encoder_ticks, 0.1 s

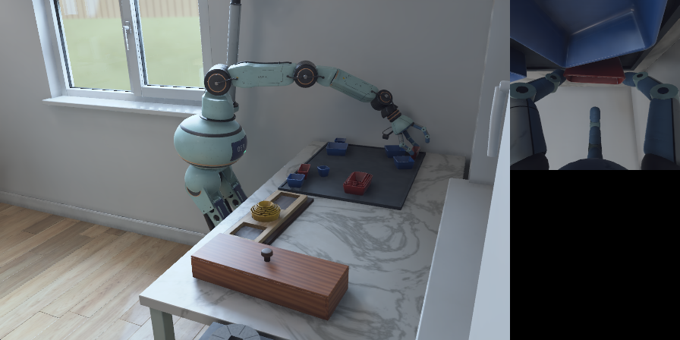R joints -20 74 35 -41 29 -7, 807 226 61, 68 -6 -73, 42 84 33, 79, tips 0 -53 147, 42 27 146, -34 20 146. Torso joints 282. Base. Camera 994 -1750 700, -41 84 -36, 90 43 -4
1822,2896,2446,1581,2375,1966,79,0,-53,147,42,27,146,-34,20,146,282,0,0,2048

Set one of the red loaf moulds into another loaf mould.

1822,2881,2458,1583,2377,1964,58,0,-37,145,28,13,144,-27,16,144,282,0,0,2048
